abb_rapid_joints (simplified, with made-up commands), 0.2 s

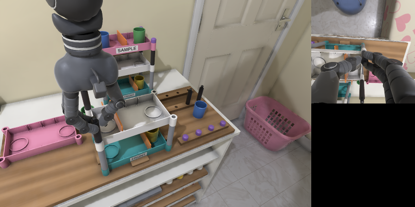R joints 128 23 -115 114 -66 27 111, 672 -25 254, 2 2 -100, 36 93 3, 4, tips 0 -14 175, 15 10 177, -15 13 177. Torso joints 599. Base. Camera 383 116 577, 48 -58 -66, -74 -67 6
MoveAbsJ [128.3,22.6,-115.5,113.7,-65.8,26.9,110.8], v10, fine, tool0;
g_MoveTo 3.5;
Set_thumb [0.0,-14.3,175.3];
Set_index [15.2,10.0,176.8];
Set_middle [-15.2,13.4,177.1];
Set_torso [599.2];
Set_base [0.0,0.0,0.0];

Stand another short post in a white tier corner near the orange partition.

MoveAbsJ [128.0,22.6,-115.6,113.8,-65.7,26.5,110.8], v20, fine, tool0;
g_MoveTo 0.0;
Set_thumb [0.0,-1.2,169.3];
Set_index [15.2,3.0,173.9];
Set_middle [-15.2,-1.4,170.3];
